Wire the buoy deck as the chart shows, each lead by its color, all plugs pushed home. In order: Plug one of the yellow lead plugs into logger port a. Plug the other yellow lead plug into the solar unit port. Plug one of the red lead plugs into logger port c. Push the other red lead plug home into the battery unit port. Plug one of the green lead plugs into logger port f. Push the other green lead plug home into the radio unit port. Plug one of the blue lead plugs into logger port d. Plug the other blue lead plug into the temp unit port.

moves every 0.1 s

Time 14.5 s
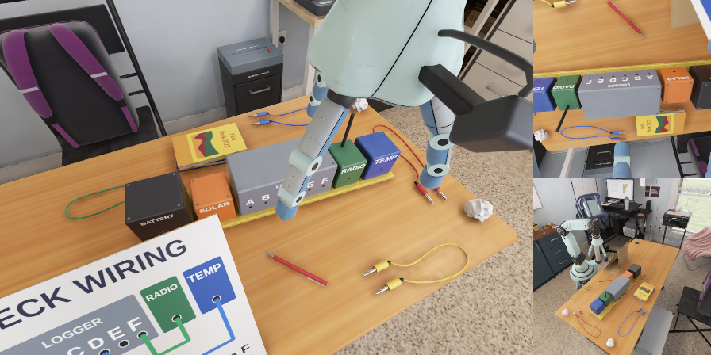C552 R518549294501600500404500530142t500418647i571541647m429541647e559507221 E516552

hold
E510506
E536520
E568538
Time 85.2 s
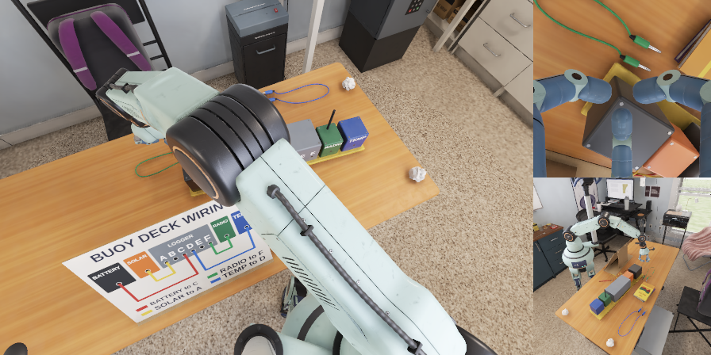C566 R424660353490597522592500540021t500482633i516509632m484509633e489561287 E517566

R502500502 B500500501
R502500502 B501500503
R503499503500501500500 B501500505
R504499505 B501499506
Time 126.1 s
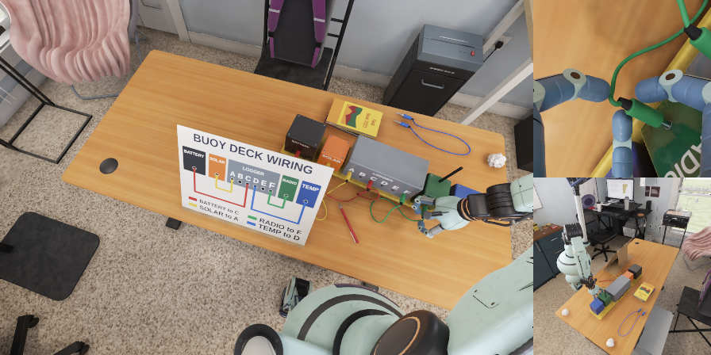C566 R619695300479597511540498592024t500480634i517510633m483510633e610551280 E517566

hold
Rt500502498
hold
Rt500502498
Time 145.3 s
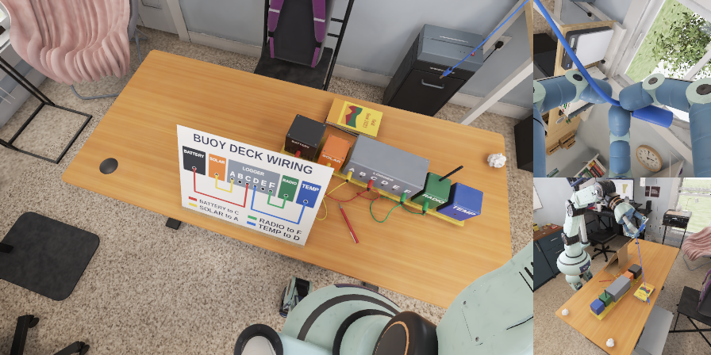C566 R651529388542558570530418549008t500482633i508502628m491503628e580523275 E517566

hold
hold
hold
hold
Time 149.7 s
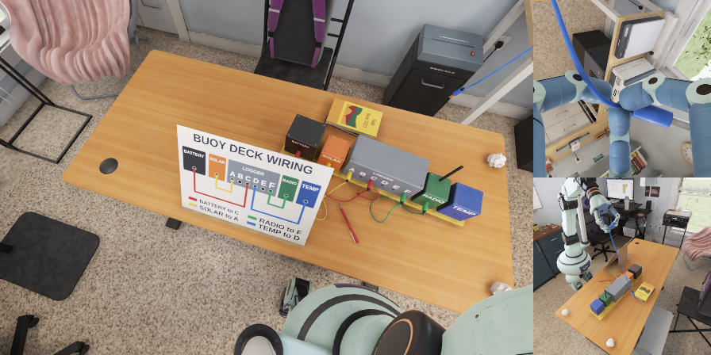C566 R655525353544575550550434556008t500482633i508502628m491503628e577514261 E517566

R507495446492508507500
R507495446492508507500
R507495447492507507500
R508496446492507508500
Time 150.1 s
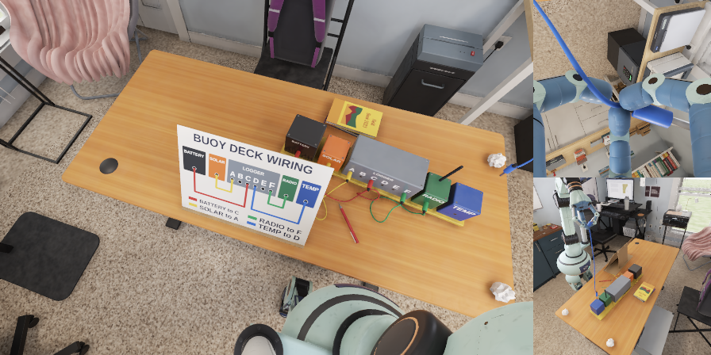C566 R658523329540584536562446556008t500482633i508502628m491503628e576511254 E517566

R508497446492508508500
R508498446493508508500
R508500446494507508500
R508504447494507507500
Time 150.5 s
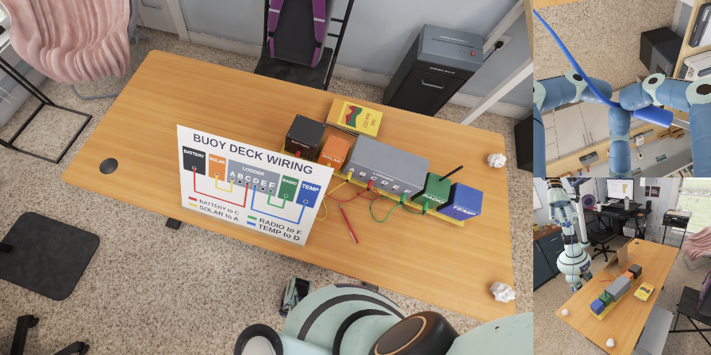C566 R661522305533591525574459553008t500482633i508502628m491503628e577510248 E517566

R507513450494505506500
R507524455495504506500
R508536464494504508500
R508544474493504510500
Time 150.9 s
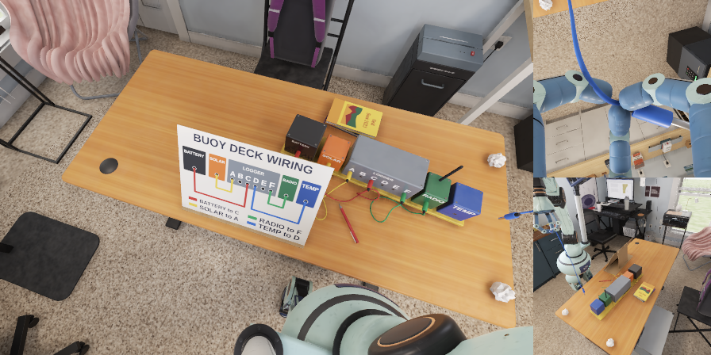C566 R663533286525596516581470550008t500482633i508502628m491503628e575508243 E517566

R508549482492504511500
R507551485492505512500
R505553488493505512500
R502553490494504511500
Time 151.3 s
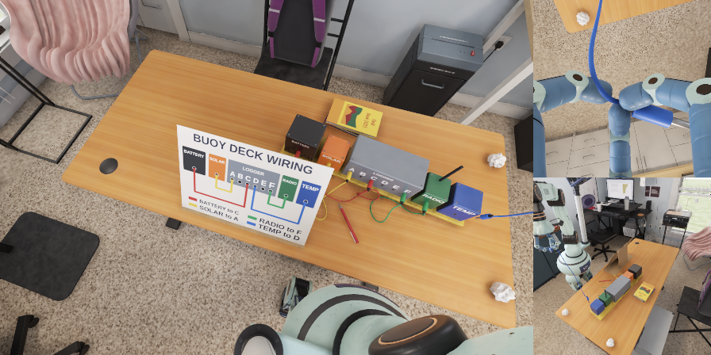C566 R665555278508600504588491547008t500482633i508502628m491503628e580510244 E517566

R495552493495502508500
R488551497498500505500
R480548503500498503500
R475545507501496502500
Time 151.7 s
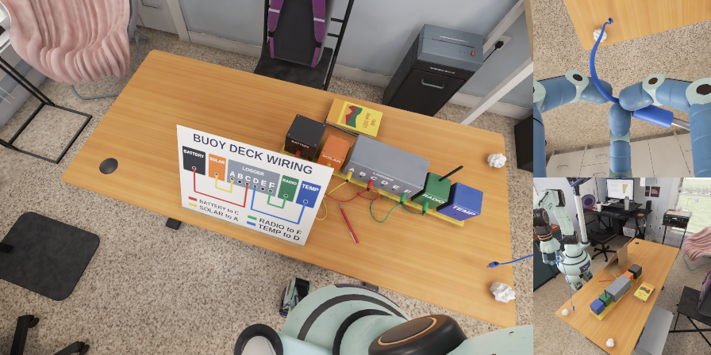C566 R660578277499600501589501546008t500482633i508502628m491503628e580510244 E517566

R472546510502495502500
R472544511503495502500
R471544511502495503500
R471543511502495503500
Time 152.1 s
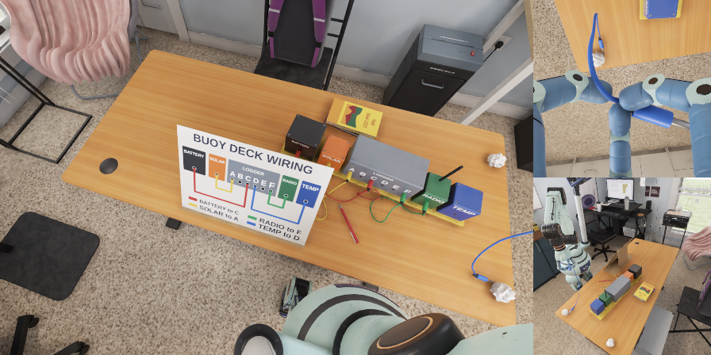C566 R647598281495600503585502553008t500482633i508502628m491503628e575508244 E517566

R471543512503495503500
R470544513503495503500
R470544513502495503500
R471543512502495502500
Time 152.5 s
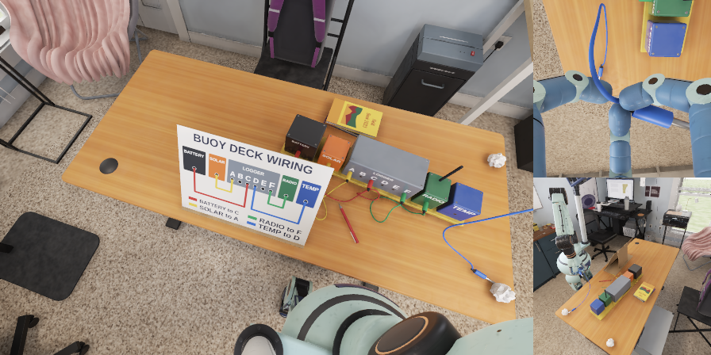C566 R634617287491599506580504560008t500482633i508502628m491503628e575509247 E517566

R470544512502494503500
R470543513502494503500
R470543513503494503500
R470543513503495503500
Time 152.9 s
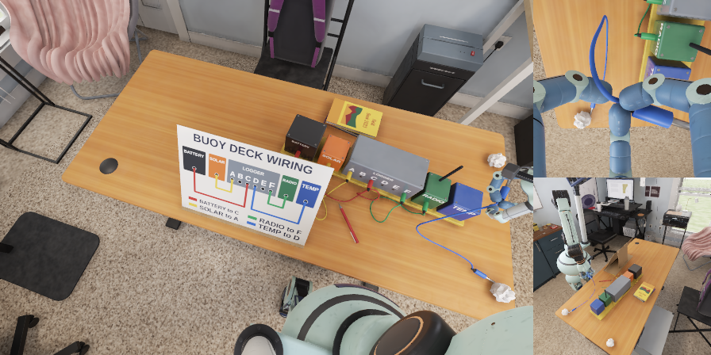C566 R621637293486599508574505567008t500482633i508502628m491503628e579512254 E517566

R470543513502495503500
R470543512502494503500
R470544513502494503500
R471543513502495503500
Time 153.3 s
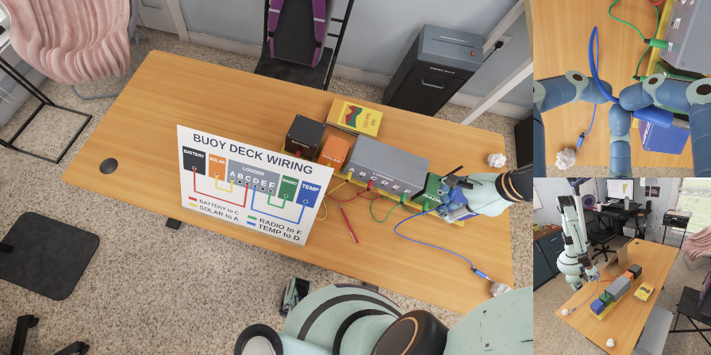C566 R608656298481598508568507573008t500482633i508502628m491503628e585519265 E517566

R471542512502495504500
R474539512502495503500
R478535510502495503500
R483528508502496502500
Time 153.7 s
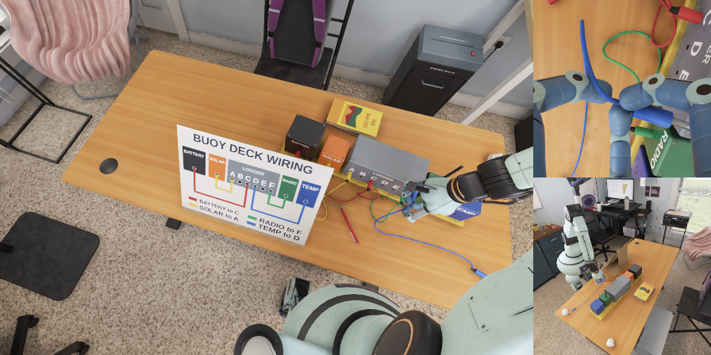C566 R596673303476597508562509578008t500482633i508502628m491503628e590530278 E517566

R491515504
R497504501
R500500500
hold
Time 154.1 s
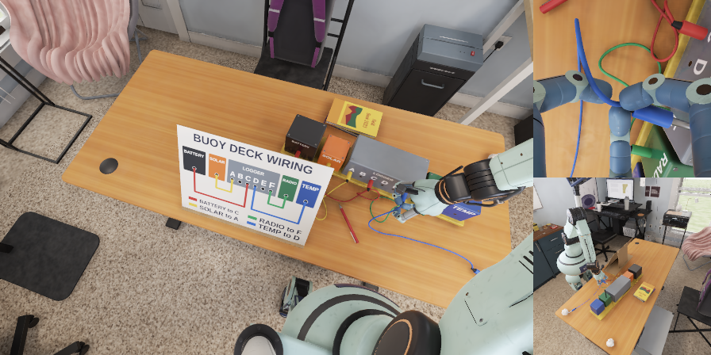C566 R594677304475597509561508579008t500482633i508502628m491503628e591533281 E517566

R499502500500499501500
R492511500499498502500
R486521501499498503500
R485525504499498503500
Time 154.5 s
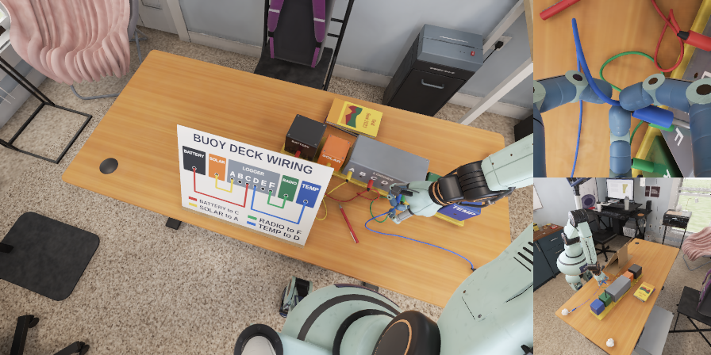C566 R590682304473596507559511580008t500482633i508502628m491503628e592537284 E517566

R486524505
R489521505
R491517505
R493513504
